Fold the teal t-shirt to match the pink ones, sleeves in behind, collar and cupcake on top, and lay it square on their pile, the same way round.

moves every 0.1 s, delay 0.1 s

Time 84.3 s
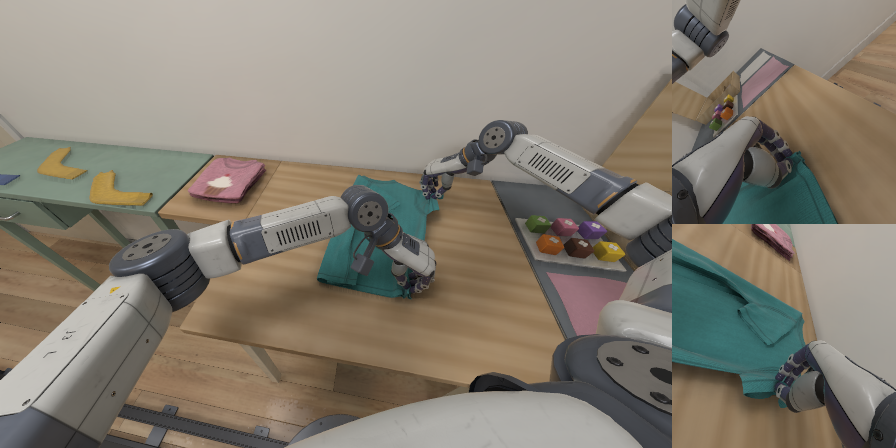C546 R571612382508600499420507560000t516542622i521557625m504556624r487552622l472554609e623567297 L541618312508600498404509526000t516457622i521443625m505445624r487447622l473446610e438578295 E482546

R489490503499500496500 L496496502499500498500e493492501
R488491503499500496500 L495496502500500497500e491495500
R487492503499500496500 L495497501500500497500e493498500
R487493504499500496500 L495497501499500497500
R487495504498500496500 L495497501499500497500
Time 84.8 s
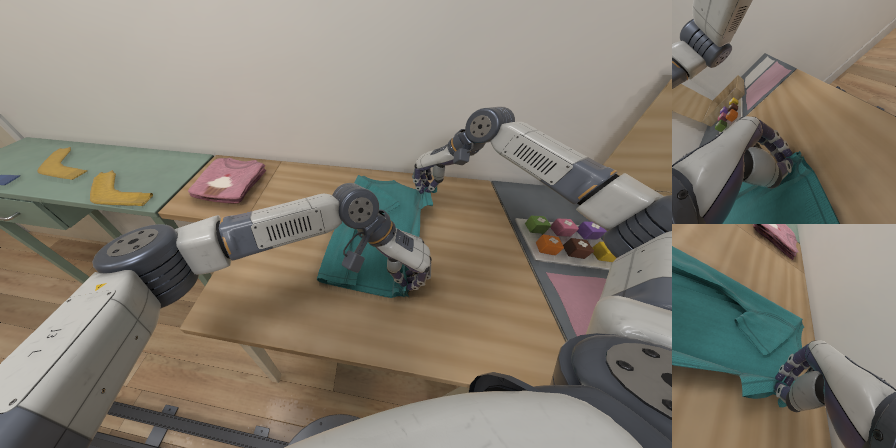C546 R565608384515599497421513560000t516542622i521557625m504556624r487552622l472554609e619567303 L539617313513599497404513526000t516457622i521443625m505445624r487447622l473446610e435576295 E482546

R487495504498500495500 L495497501499500497500
R486496504499500495500 L495498502499500497500
R485496504499500495500 L494498502499500497500
R485497504499500495500 L493498502499500497500e493500499
R486497505499500495500 L494498501e492497499
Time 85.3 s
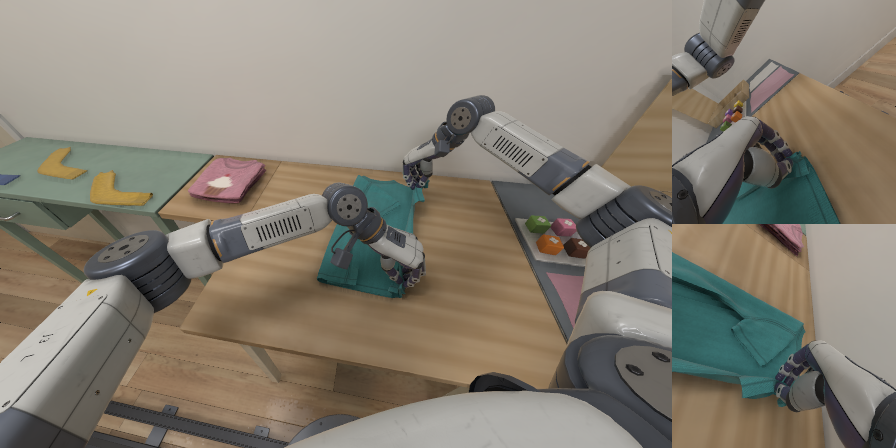C546 R558606385523597495422521559000t516542622i521557625m504556624r487552622l472554609e612568309 L537615314518598496405518526000t516457622i521443625m505445624r487447622l473446610e431578294 E482546

R486498505499500495500 L494499501499500498500e493498499
R486499505499500496500m500497499 L494500502499500497500
R486501504499500496500 L493501502499500497500
R486502504499500496500 L494501502500500497500
R487504504499500496500i499491497l500499500 L494501501500500498500
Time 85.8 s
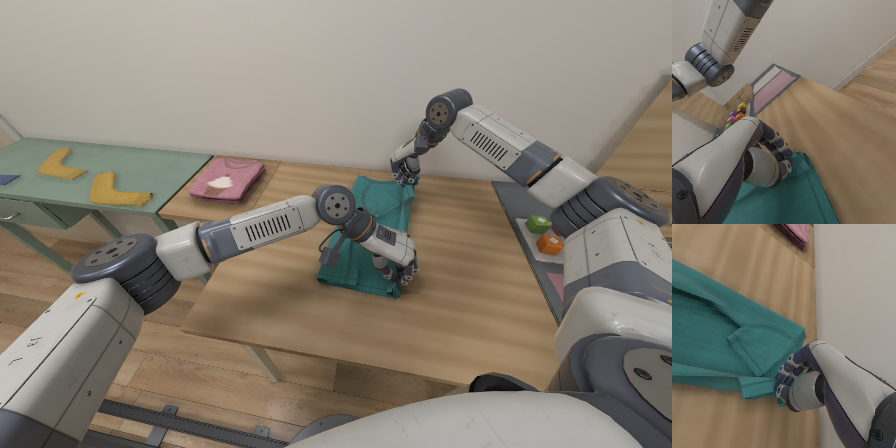C546 R552605388530595493424528559000t516542622i521557625m504556624r487552622l472554609e606568315 L534615314522597495406523526000t516457622i521443625m505445624r487447622l473446610e427579293 E482546

R487505504499500496500 L494501501499500498500
R487506504499500496500 L494501501499500498500
R488506503499500496500 L494501502499500497500
R489506503499500496500r500499500 L494501502
R489507503499500496500 L494502502500500498500
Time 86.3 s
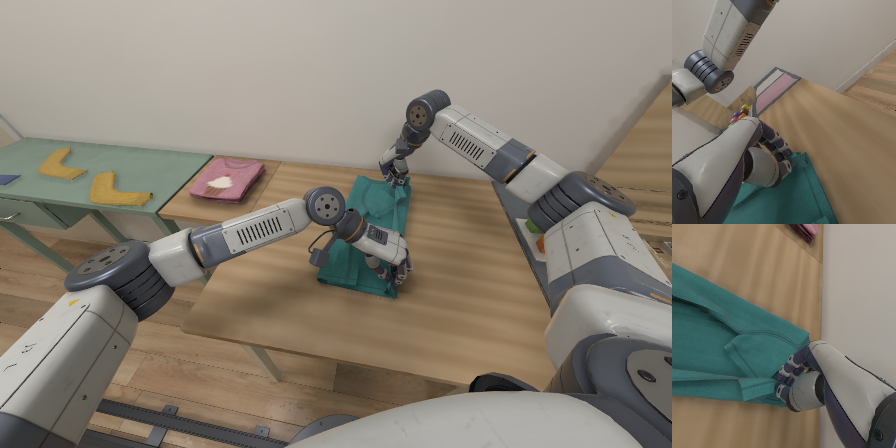C546 R546608389536593491426534559000t516542623i521556625m504555624r487552622l472553609e599569320 L531616315526596493407527525000t516457622i521443625m505445624r487447622l473446610e424581291 E482546

R490507503499500496500 L495502501500500498500
R491507503t501512496 L496502501499500498500
R493507503500500497500 L496502501
R493507502500500497500m501497499 L496502501500500499500
R494508502499500497500t501512495m501496499 L496502501500500498500
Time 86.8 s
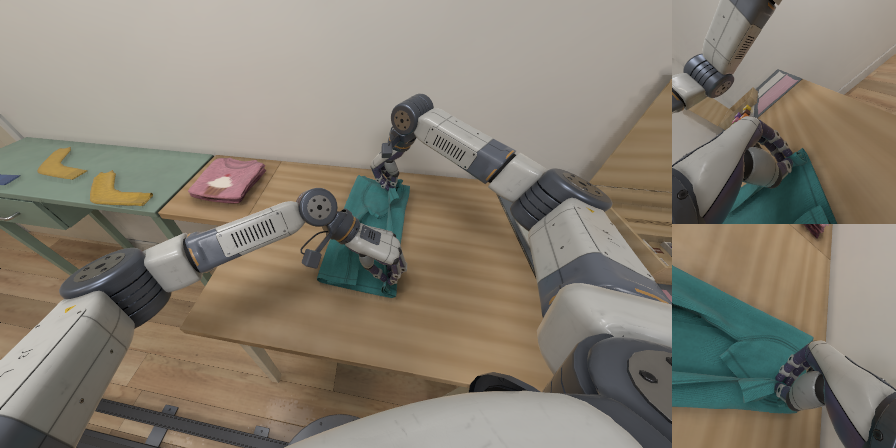C546 R542612391542590491429539558000t516542623i521557625m504556624r487551622l472553609e594570323 L529617316528596493408529525000t516457622i521443625m505445624r487447622l473446610e422584290 E482546

R493507502499500498500l500499500 L496502501
R494508502499500498500i500490497 L496502501499500498500
R495507501500500498500 L497502501
R496507501500500498500r500499500 L497502501
R496506501500500498500t501513495 L497502500500500499500
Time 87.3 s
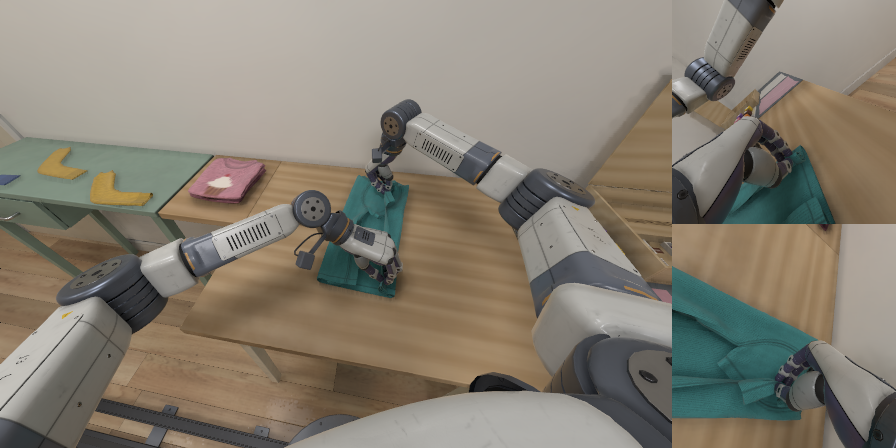C546 R539615391545589489430542558000t516542623i521556626m504555625r487551622l472552609e590571324 L527618316531595492409532525000t516457622i521443625m505445624r487447622l473446610e421586288 E482546

R497506501499500498500 L497502500
R498506501 L498502500
hold
hold
hold
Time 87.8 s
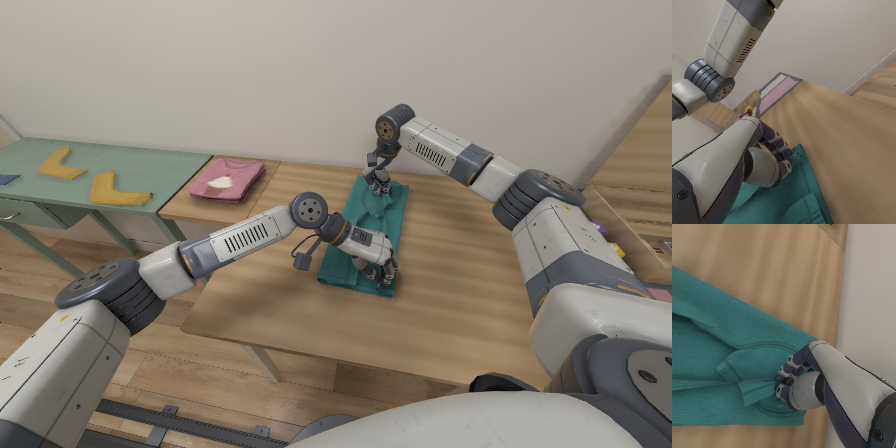C546 R539617392546588489431544557000t516541623i521556626m504555625r487550622l472552609e588572325 L526618316532594492409533525000t516457622i521443625m505445624r487447622l473446610e420586288 E482546

hold
R499500500
hold
R499500499
hold
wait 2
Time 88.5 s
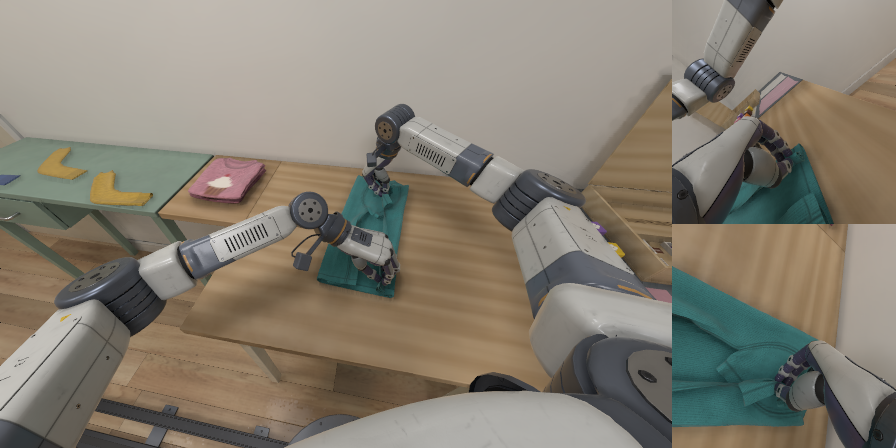C546 R538617391546588489431544557000t516541623i521556626m504555625r487550622l472552609e588572325 L526618316532594492409533525000t516457622i521443625m505445624r487447622l473446610e420586288 E482546

R499501500 L500502500
R499503500 L500503500
L501504500
R500503501 L501503500
R500502501 L501502500
R500502500 L500502500
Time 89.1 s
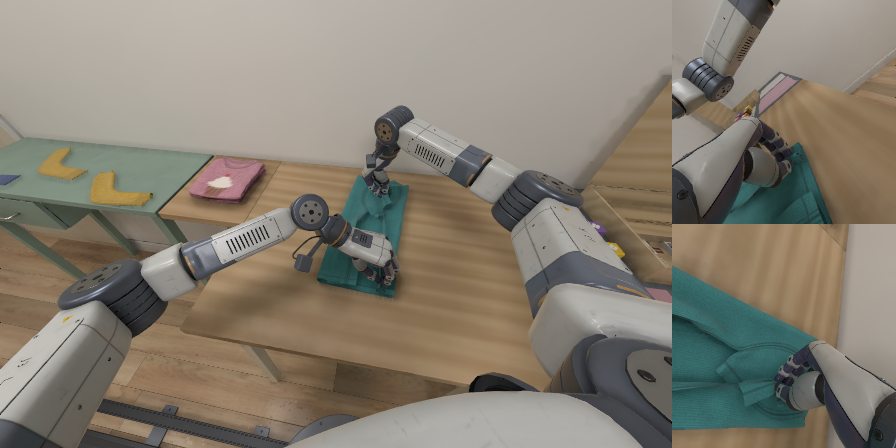C546 R538618392546588489431544557000t516541623i521556626m504555625r487550622l472552609e588572325 L527619316532594492409533525000t516457622i521443625m505445624r487447622l473446610e420587288 E482546

Rt500510497i499493497m500497499r500501500l500501500
Rt499501500i499498499m500501500r500506500l500505500 Lm500502499
R500500500501500502500t499495501i500502500m500503500r500508500l500506500 L501499500500500501500t500495498i500507498m500501500r500499500l500499500
R500499500501500503500t499491501i500505500m500506500r500508500l500508500 L501499500500500502500t500504501i500501500m499497501r500494500l500495500
R501499500501500504500t499491501i500505500r500506500l500507500 Lt499509502i500497500m499495501r500492500
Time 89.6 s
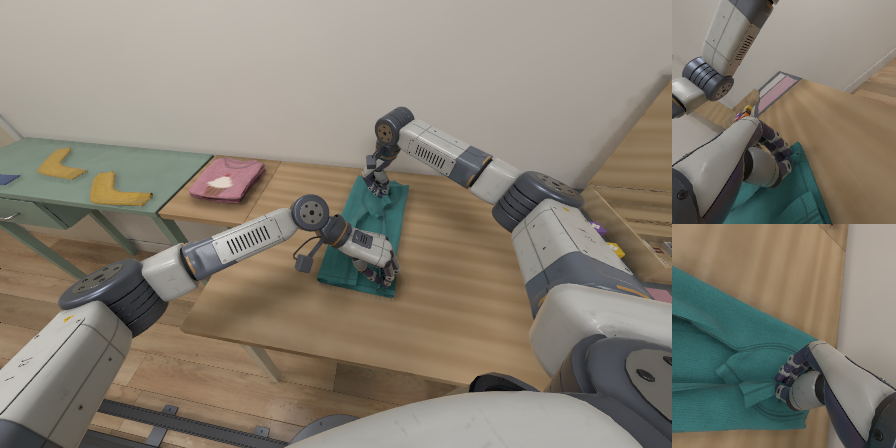C546 R538618392544589490430541558009t515535624i521559625m504560625r487559622l472560609e589572324 L527620316530595492408531525001t516459622i521443625m504443625r487444622l473443610e421587288 E482546

R501498500501500503500t500493500i500505500m500505500r500506500l500507500 L500499499501500502500t499513502i500493500m500492501r500492500l500490500
R501498500501500503500i500503500 L500498499501500502500r500494500l500494500
R501498499501500503500t500496500i500505500m500505500r500505500l500505500 L500497500501500502500t500507501i500494500m500495500r500494500l500493500
R501498499500500504500t500497500r500504500 L501498500500500502500t500504500m500497500r500495500l500495500
R501498500501500504500t500496500i500504500m500504500r500505500l500504500 L501498500500500503500t500504500i500496500m500496500r500495500l500495500
